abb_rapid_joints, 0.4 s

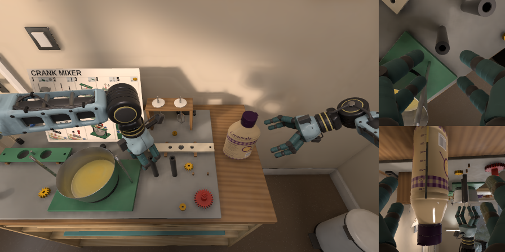R joints 46 65 -57 76 -53 73 -1, 497 -290 999, 7 77 -63, -100 9 -1, 100, tips 18 -58 131, 19 58 131, -19 58 131, -19 -59 131. L joints 92 46 -102 116 86 -80 116, 409 139 1019, 0 0 -100, -70 -71 0, 40, tips 18 28 131, 19 -28 131, -19 -28 131, -19 28 131. Torso joints 805. Base. Head 0 50. Camera 131 -1 1501, 64 0 -77, 0 -100 0
T_ROB_R: MoveAbsJ [45.8,64.5,-56.5,76.3,-53.1,72.6,-1.3], vmax, fine, tool0;
T_ROB_R: g_MoveTo 100.3;
T_ROB_R: Set_thumb [18.2,-58.1,130.7];
T_ROB_R: Set_index [18.6,58.4,131.1];
T_ROB_R: Set_middle [-18.6,58.1,131.0];
T_ROB_R: Set_ring [-18.6,-58.6,131.2];
T_ROB_L: MoveAbsJ [91.6,45.8,-101.5,116.4,86.3,-80.1,116.2], vmax, fine, tool0;
T_ROB_L: g_MoveTo 39.9;
T_ROB_L: Set_thumb [18.5,28.0,130.9];
T_ROB_L: Set_index [18.6,-28.1,131.3];
T_ROB_L: Set_middle [-18.6,-27.7,131.2];
T_ROB_L: Set_ring [-18.6,27.6,130.9];
Set_torso [805.0];
Set_base [0.0,0.0,0.0];
Set_head [0.1,50.0];

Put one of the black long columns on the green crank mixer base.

T_ROB_R: MoveAbsJ [45.8,64.5,-56.5,76.3,-53.1,72.6,-1.2], vmax, fine, tool0;
T_ROB_R: g_MoveTo 100.5;
T_ROB_R: Set_thumb [18.2,-58.1,130.6];
T_ROB_R: Set_index [18.6,59.3,131.4];
T_ROB_R: Set_middle [-18.6,58.4,131.1];
T_ROB_R: Set_ring [-18.6,-58.5,131.2];
T_ROB_L: MoveAbsJ [88.5,44.8,-103.6,115.0,82.6,-77.1,116.7], vmax, fine, tool0;
T_ROB_L: g_MoveTo 40.3;
T_ROB_L: Set_thumb [18.5,28.2,131.0];
T_ROB_L: Set_index [18.6,-28.5,130.6];
T_ROB_L: Set_middle [-18.6,-28.2,130.4];
T_ROB_L: Set_ring [-18.6,27.9,130.8];
Set_base [0.0,0.1,0.0];
